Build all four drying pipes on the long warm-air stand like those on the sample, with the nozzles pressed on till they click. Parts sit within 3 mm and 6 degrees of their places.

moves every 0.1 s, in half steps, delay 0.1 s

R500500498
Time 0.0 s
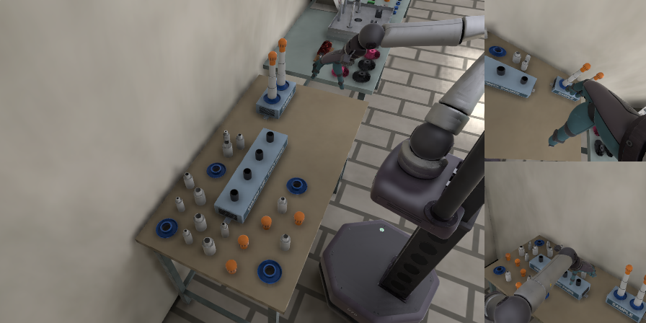C550 R565695506500600500423500564096t515488623i521606624m504606625r487607622l472604602e672630468

hold
Ri501500500r500489501l500498501
Ri502500500m501500500r500458494l502476507
Ri502500500m502500500r502437467l506446496
R502498500m502500500r503449447l507439468
Rr502476456l505461455
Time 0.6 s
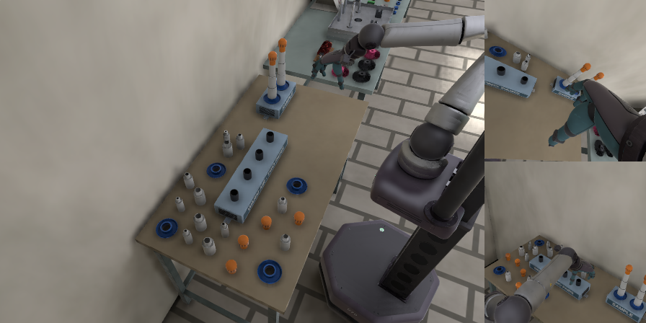C550 R565695506500600500423500564096t515488623i523605624m506606625r489543591l477550598e672630468

Rl501489465
Rr500500496l500501484
Rr500500498l500501494
R500500498r500501496l501500497
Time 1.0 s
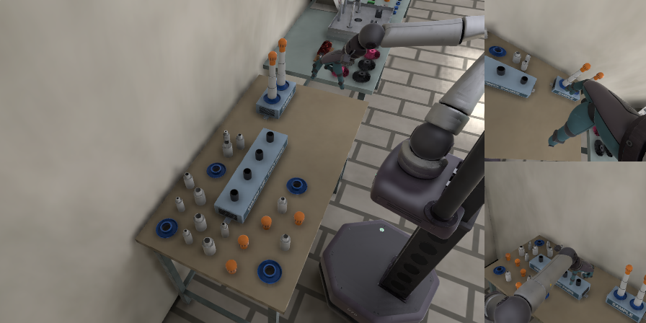C550 R565695506500600500423500564096t515488623i523606624m506606625r490539570l478539561e672630468

R498504496
R492508490498498498500r500500498
R485516485496494498500r500500499
R479524479494492496500e478494513
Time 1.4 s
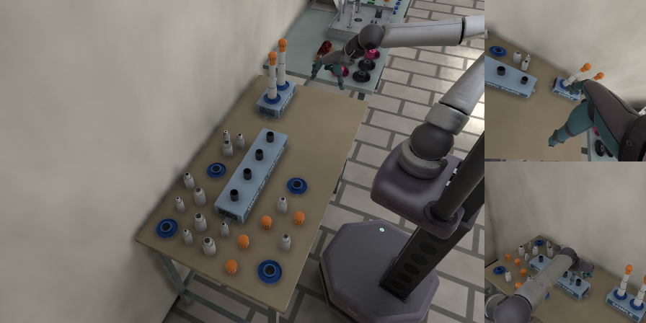C550 R564696505501600499423501564096t515488623i523606624m506606625r490540567l479539560e671630468

R475532475492490496500e471492515
R471538467492490494500e463488515
R466544461490488494500e457488518
R464552453488486494500e451488520
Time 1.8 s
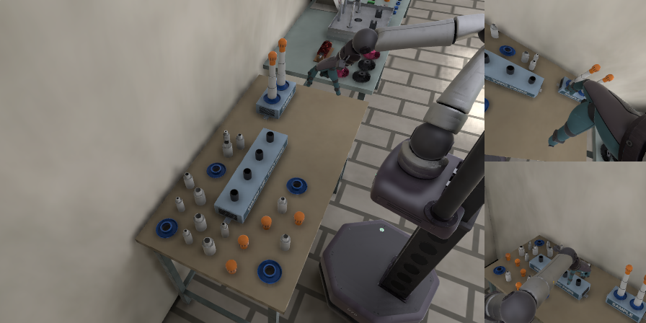C550 R559703500504600494419507558096t515488623i523606624m506606625r490540566l479539560e665629471

R462556449488486492500e443486520
R462560443488484492500e437484518
R464562439488484492500e431484515
R465564435488484490500e426482511
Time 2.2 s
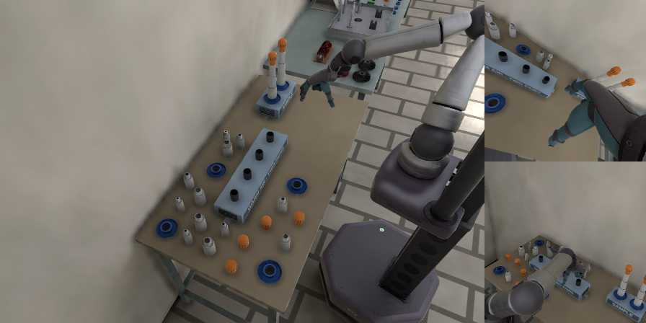C550 R553713491510599487415515550096t515488623i523606624m506606625r490540566l479539560e655626474

R467564433488484490500e420482507
R469562431490484490500e416482501
R473562431490486490500e416480495
R477560431492486490500e413480487
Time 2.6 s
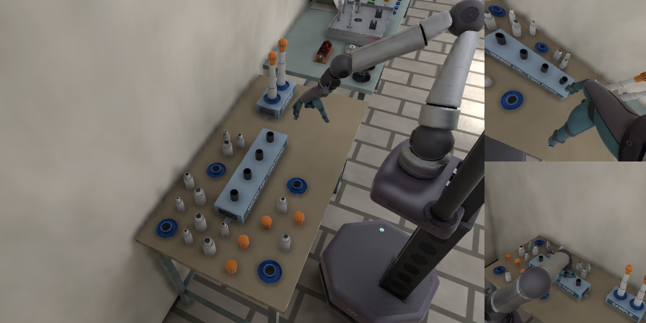C550 R547724479517597482412523540096t515488623i523606624m506606625r490540566l479539560e641623475

R481556433494488492500e413480481
R484552437496488494500e417478473
R486546441498490494500e419478465
R486542447500490496500e422480459
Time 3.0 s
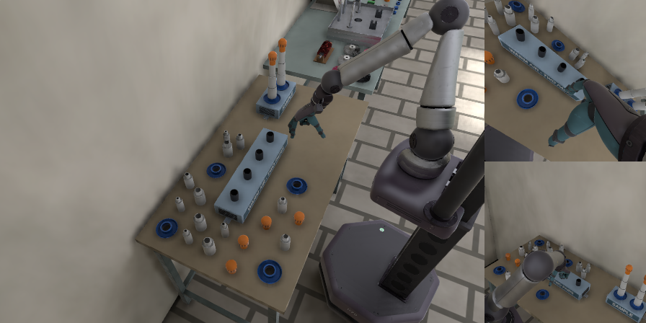C550 R545732470522595480410528534096t515488623i523606624m506606625r490540566l479539560e626620472

R486534451502492496500e428480453
R488528456504494500500e434482447
R487522462506494502500e440482442
R487516466508494504500e448482440
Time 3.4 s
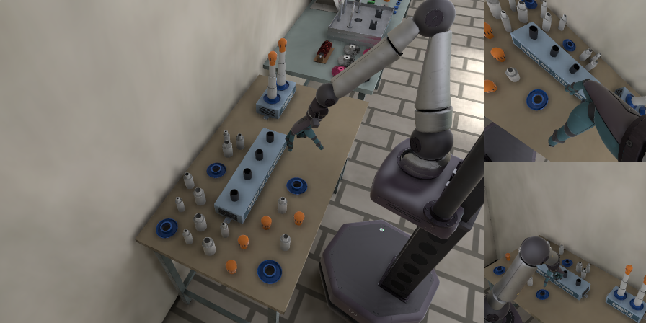C550 R542738461525595482409530530096t515488623i523606624m506606625r490540566l479539560e615616463

R485510471508494506500e454484438
R483504475508496508500e464484437
R483498479508498510500e470486437
R481492481510498512500e478486439
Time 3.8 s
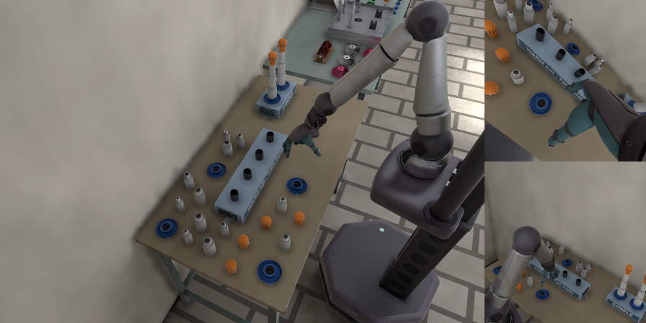C550 R539740456522597488407525529096t515488623i523606624m506606625r490540566l479539560e608614453

R479488483510498512500e484488441
R479484485509498514500e490488444
R479480487509498514500
R482478489509498514500
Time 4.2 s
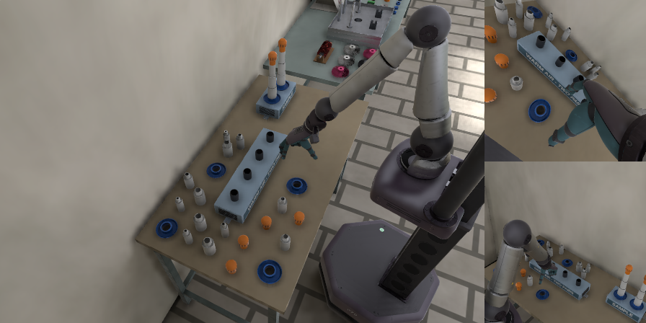C550 R535739454516598492406518529096t515488623i523606624m506606625r490540566l479539560e605612443

R482476491509498514500
R482476491507500514500
R484476493505500514500
R486478493504500512500
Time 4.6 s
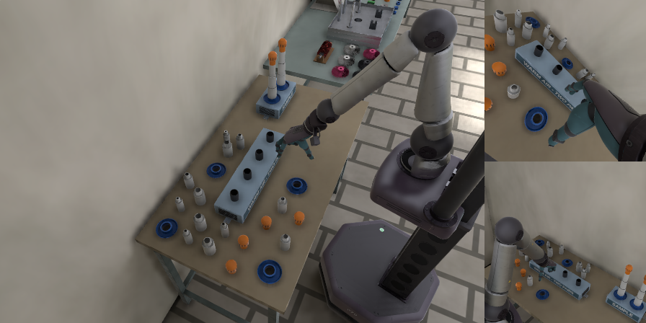C550 R530734452507600497405508529096t515488623i523606624m506606625r490540566l479539560e606610437

R488480494504500512500
R492482494
R494484494502500508500
R496488496
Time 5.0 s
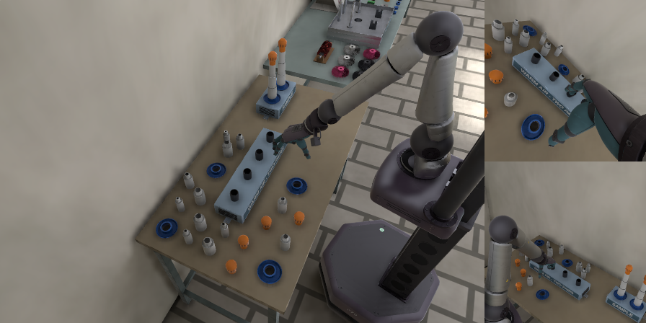C550 R528732451503600499404503529096t515488623i523606624m506606625r490540566l479539560e607610433

R498492498
R500496500500500502500
hold
hold
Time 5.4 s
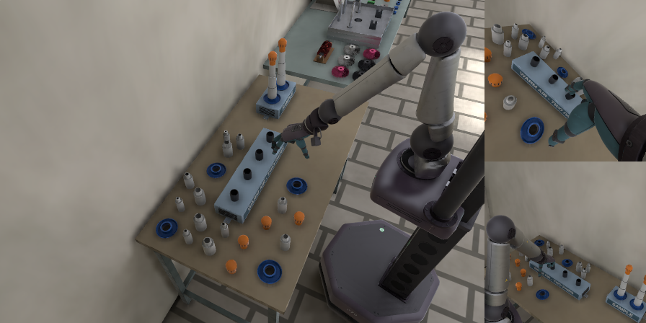C550 R527731451500600500404500529096t515488623i523606624m506606625r490540566l479539560e607610432

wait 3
R504498502
hold
hold
R504498500
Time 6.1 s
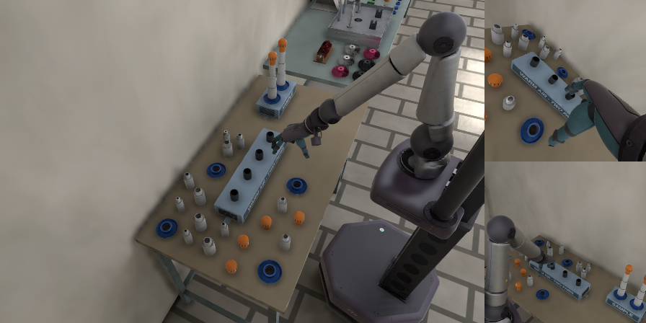C550 R528730451500600500404500529096t515488623i523606624m506606625r490540566l479539560e608610432

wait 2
R506506500t500503501i500496501m500496500
R508518500t500512501i500485501m500488500
R512538498m500488500
R516556497t500513500i501489500m500488500
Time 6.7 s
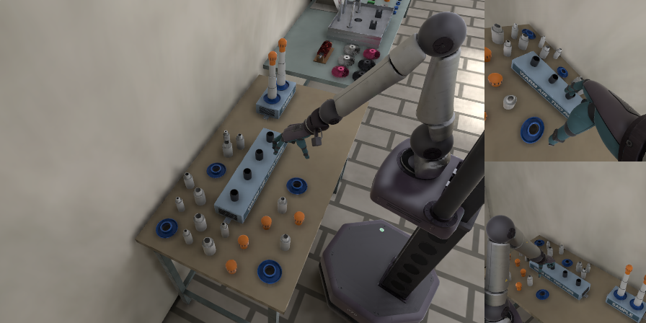C550 R528733451500600500404500529082t515498625i523592626m506596625r490540566l479539560e605610431

R522576495t500511500i501490500m500488500
R526590497t500506500i500495500m500489500
R528604497t500507500i500496500m500495500
R530612497t500505500l500500499
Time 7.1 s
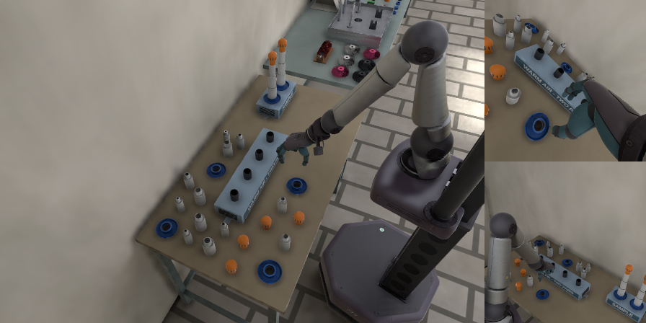C550 R532748450500600500404501529062t515507624i524585626m506584625r490540566l479539560e591616428

R528608497t501520498i499491499m500493498r500501498l500500498
R526596495t500507500i500496500m500496500r500501500l500500499
R520574497t500497500i500501500m501500500l500500501e419564487
R514552497m500503501r500500501l500500501e442550488
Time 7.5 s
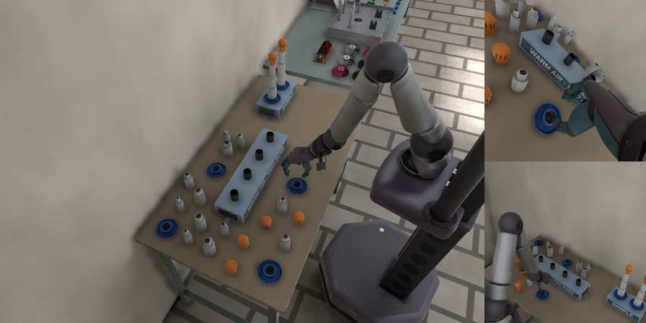C550 R535763450500600500404501529045t516520624i523579625m506580625r490540565l479539559e573628427

R508528500e468530491
R504512500m500501500e486514499
Re496504500
hold
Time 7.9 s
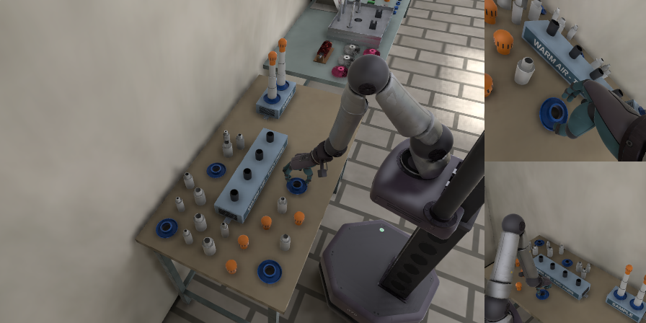C550 R536769449500600500404500529056t515511624i524583625m506583625r490540566l478539560e568631426

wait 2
R502502502
R502506502
R502510502
R502512500
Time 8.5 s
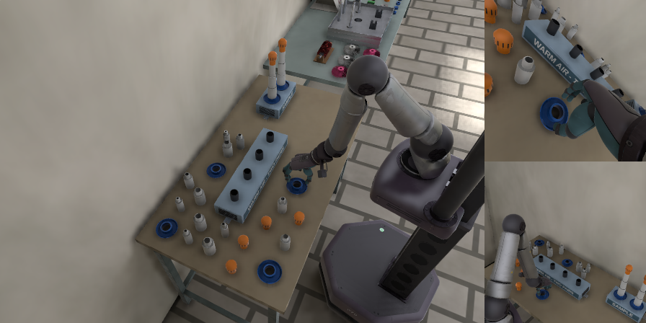C550 R536770450500600500404500529057t515511624i524583625m506583625r490540566l478539560e567632427

R502512500
R502512500
R502514500
R502514502
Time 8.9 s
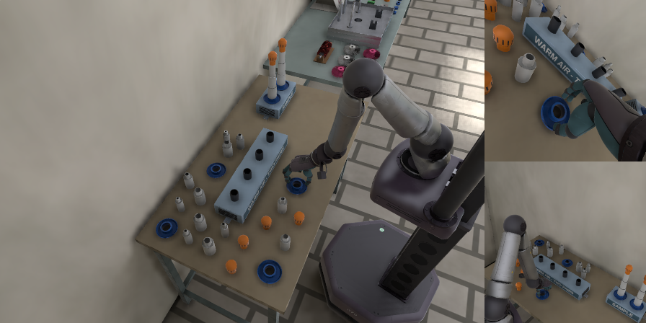C550 R536772449500600500404500529057t515511624i524583625m506583625r490540566l478539560e565634427

R502514502
R502512500
R502512500
R502512500
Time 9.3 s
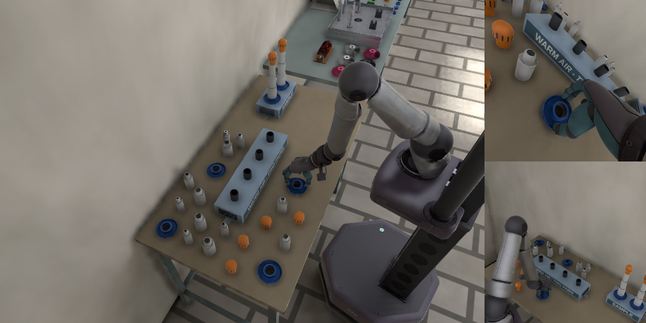C550 R536774450500600500404500529057t515511624i524583625m506583625r490540566l478539560e563637427

R502512500
R502512500
R502512500
R502498500
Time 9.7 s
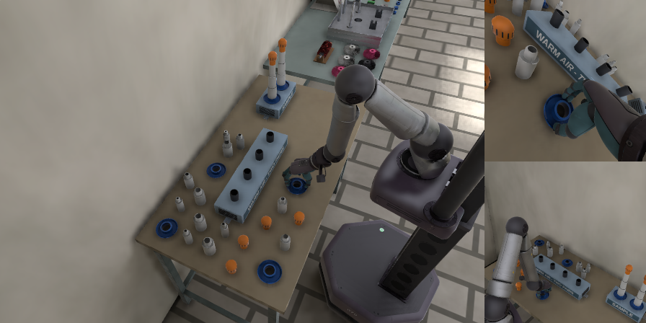C550 R536776450500600500404500529057t515511624i524583625m506583625r490540566l478539560e562639427

R504498500
hold
hold
hold
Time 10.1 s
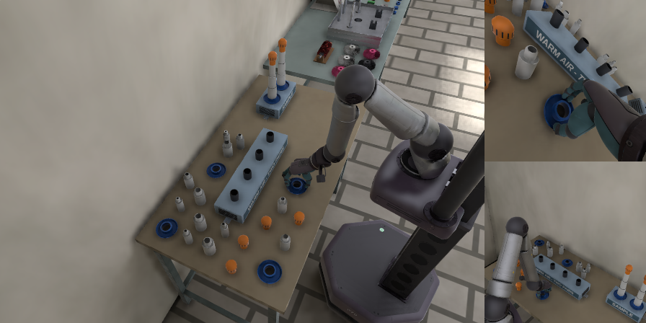C550 R536776450500600500404500529057t515511624i524583625m506583625r490540566l478539560e562639427

hold
Rt500503500i500498500m500498500
R502500500t500506500i500495500m500495500
hold
Rt500505500i500495500m500495500
R502500500t500504500i500495500m500495500
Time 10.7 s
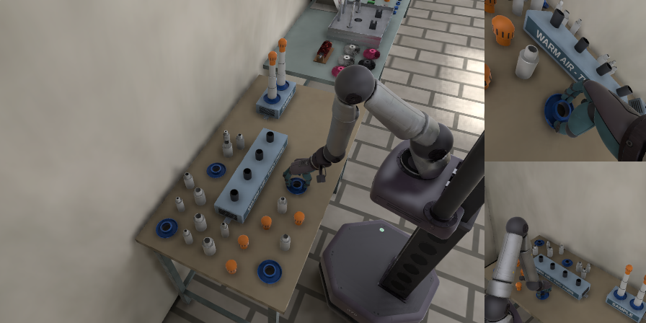C550 R536776450500600500404500529047t515517624i524578625m506578625r490540566l478539560e562639427

Rt500503500i500495500m500495500
Rt500503500i500495500m500495500
Rt500504500i500495500m500495500
Rt500499500i500495500m500501500
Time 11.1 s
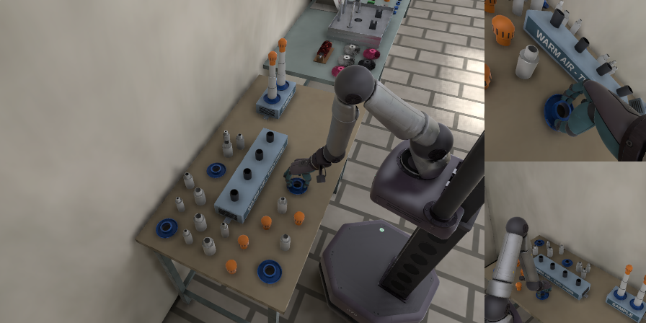C550 R536776450500600500404500529039t515518624i524572626m506573626r490540566l478539560e562639427

Rt500511498i499495499m500495498r500500499
Rt502530492i498487497m499487495r500500497l501500498
Rt504541485i498482494m499481493
Rt503533490i499485496m499485495r500500497l501501497
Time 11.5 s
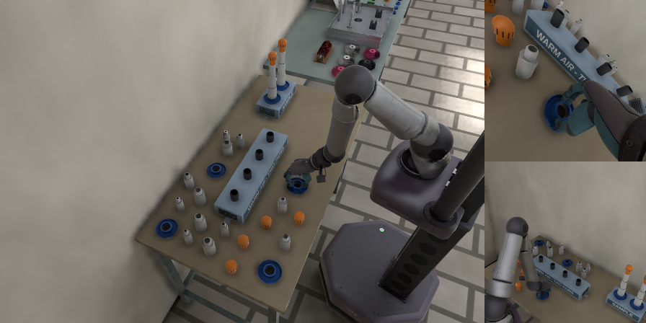C550 R536776450500600500404500529035t515521624i524571625m506572625r490540564l479539558e562639427

Rt503533489i498483495m500483494r500500497
R502500500l501500497
Rr500500497l500500498
Rl500500498
Rt504533489r500501497l500500498
hold
Rr500501497l500501498
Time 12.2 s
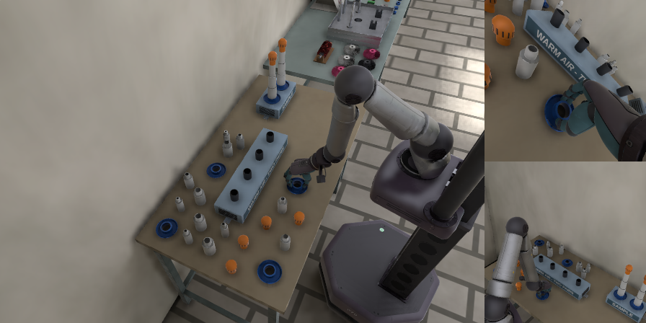C550 R536776449500600500404500529035t515521624i523571625m506572625r490541558l479540553e562639427

hold
R502496500
R502488502r500501499l500501499
R500472506500502500500
R496456512
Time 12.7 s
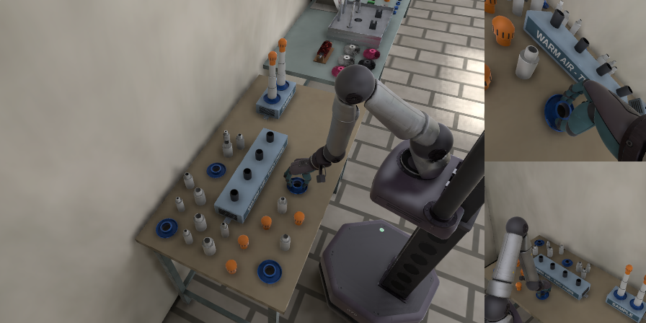C550 R536775450500600500404500529035t515521624i523571625m506572625r490542556l478541551e563637427

R489442530500506500500
R478432551500510500500
R469428573500514502500
R461426590500516500500
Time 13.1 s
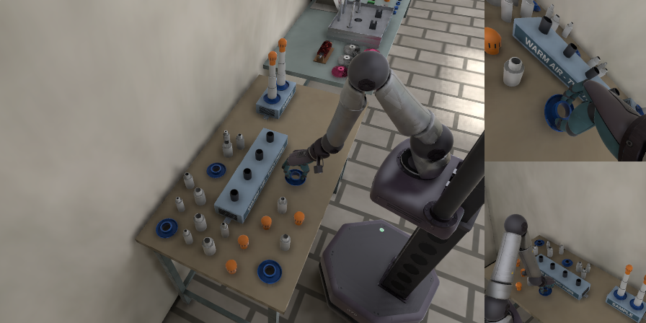C550 R532763459500600500406500535035t515521624i523571625m506572625r490542556l478541551e572628431

R458430598500518500500
R456434604500518500500
R454438606502518500500
R454442610502518502500
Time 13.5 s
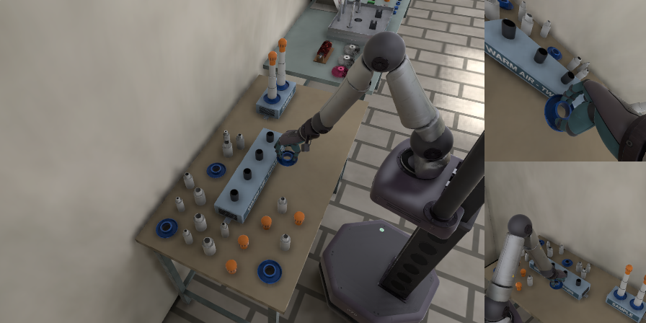C550 R524752476501600500410501544035t515521624i523571625m506572625r490542556l478541551e582622441

R452450612502520502500
R452458614500522502500
R454474606500520500500
R460490594500518500500
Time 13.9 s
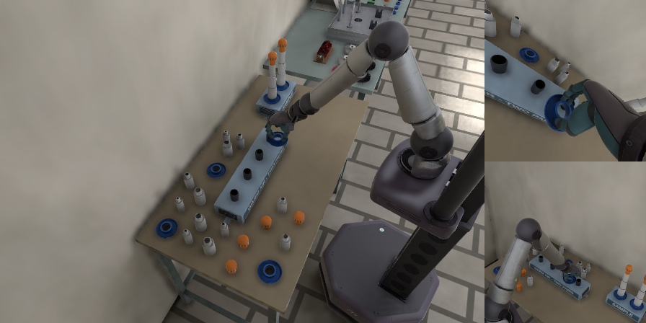C550 R516746495500600500416500555035t515521624i523571625m506572625r490542556l478541551e585623452

R471508569500512500500
R484520543
R493520520
R498512508
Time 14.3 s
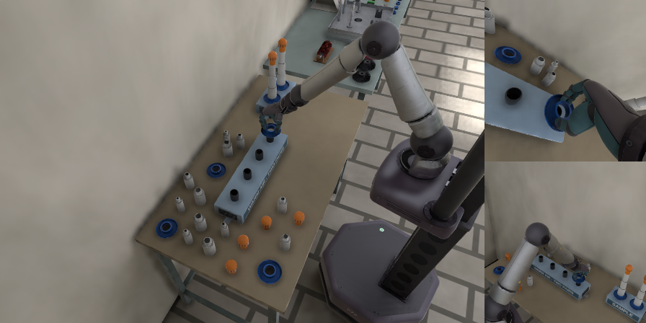C550 R512749502500600500418501558035t515521624i523571625m506572625r490542556l478541551e583628458

hold
hold
hold
R502500498
R502504498
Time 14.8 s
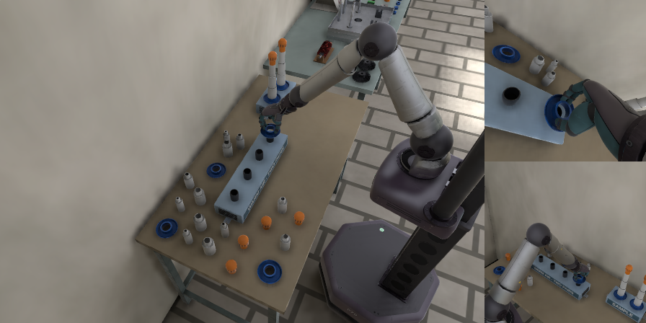C550 R512749502500600500418500558035t515521624i523571625m506572625r490542556l478541551e582628458

R500510500
R500512500
R502512500
R502512500
